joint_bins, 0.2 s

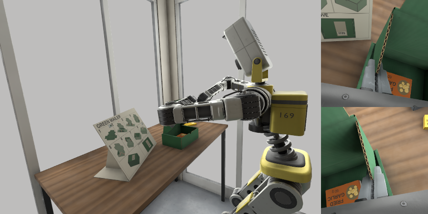R joints 106 34 -112 116 -125 71 97, 508 -116 147, 64 -4 -77, -8 -100 -2, 2. L joints 83 30 -86 113 -135 92 89, 504 84 146, 64 7 -77, 13 -99 2, 2. Torso joints 371. Base. Camera -84 850 438, 66 -74 -17, -75 -66 -7

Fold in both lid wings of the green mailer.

119 132 118 148 80 135 153 0 120 134 114 147 89 125 143 1 128 128 128 128
